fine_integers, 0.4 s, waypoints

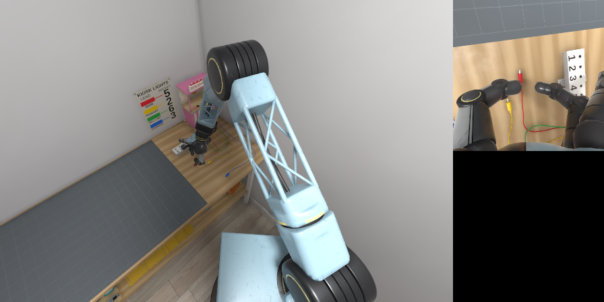R 640 434 63, -3 32 -95, 82 54 16, 22, tips 0 -24 158, 30 125 156, 0 21 160, -30 115 165. Camera 14 208 968, 60 4 -80, 7 -100 0
63990,43397,6349,-13608,-25981,-4110,2218,0,-2401,15769,3034,12503,15647,0,2148,16013,-3034,11468,16541

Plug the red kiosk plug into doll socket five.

63175,43043,2431,-13791,-23082,-5850,2208,0,-2463,15789,3034,12510,15639,0,2130,16002,-3034,12022,16053
